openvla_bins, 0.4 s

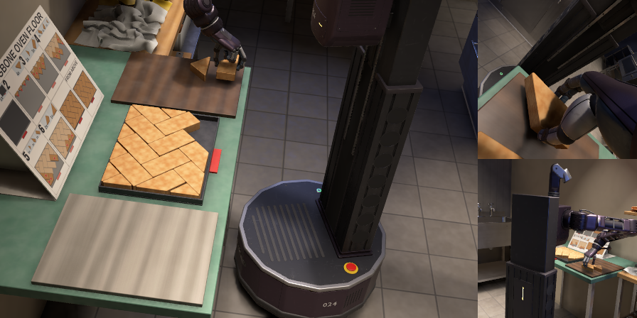R -33 -277 1878, -9 81 58, 99 13 -3, 49, tips 13 9 105, 19 71 105, 5 71 105, -8 34 51, -18 33 46. Base. Camera 1876, 8 -75 -65

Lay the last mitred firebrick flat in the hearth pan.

114 138 95 136 167 158 109 128 128 128 128 128 128 128 128 128 128 128 126 128 129 126 128 128 128
